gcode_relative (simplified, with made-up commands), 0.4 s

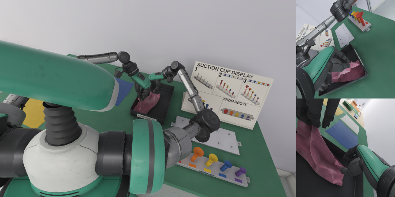R 578 -268 68, 3 9 -100, 32 94 10, 32, tips 15 23 124, 21 70 126, 4 70 126, -13 71 122, -28 73 109. L 431 -203 127, 1 -1 -100, 32 95 0, 0, tips 16 -42 125, 23 -54 126, 4 -50 126, -12 -47 122, -28 -49 109. Base. Camera -119 -159 619, 74 -11 -67, -4 -99 11

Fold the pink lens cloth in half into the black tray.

T1 G91 G1 X-6.3 Y3.6 Z-18.8 A0.6 B0.3 C0.0 S32.3
